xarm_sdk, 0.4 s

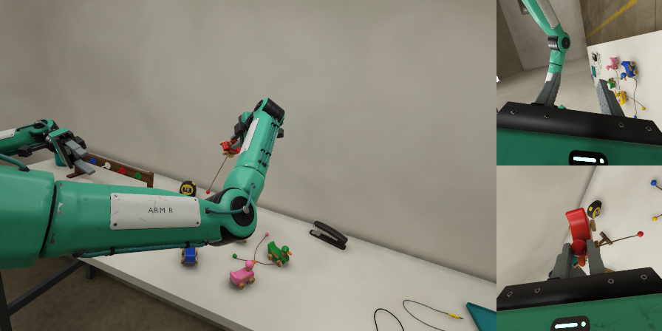R 821 -312 1191, 45 60 -66, -53 -42 -74, 23. L 499 7 1119, -21 -97 -13, 36 5 -93, 56. Camera -38 -616 1451, 90 25 -35, 33 -93 17
right.set_servo_cartesian([821.2, -311.6, 1191.4, -131.9, 7.3, -43.6])
right.set_gripper_position(178)
left.set_servo_cartesian([498.7, 6.8, 1118.9, -97.8, 19.9, 165.2])
left.set_gripper_position(435)

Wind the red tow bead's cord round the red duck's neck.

right.set_servo_cartesian([879.7, -356.5, 1114.3, -136.0, 2.5, -47.4])
right.set_gripper_position(0)
left.set_servo_cartesian([498.7, 6.8, 1118.9, -97.8, 19.9, 165.1])
